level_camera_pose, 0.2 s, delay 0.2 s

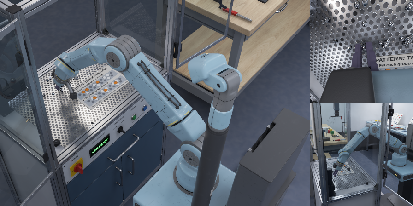R -362 1274 1262, -33 90 28, 63 -1 78, 11. Base. Camera 2100, 3 73 68, 100 -3 0
R409818565467590528563499578011 B500500500

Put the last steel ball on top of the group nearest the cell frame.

R410819565467590528563499578018
